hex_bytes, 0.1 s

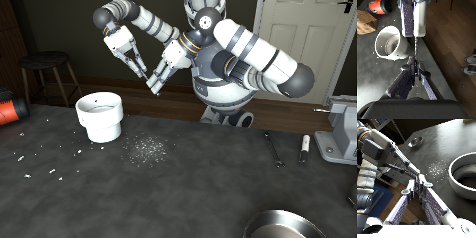R -120 288 737, 56 49 -66, -82 44 -37, 8. L -68 320 682, -61 79 8, 56 36 75, 5. Camera 460, 0 54 84, 100 0 0

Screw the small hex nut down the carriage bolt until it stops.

7F97FF7F480A7F888BD52800800800800800800FFF
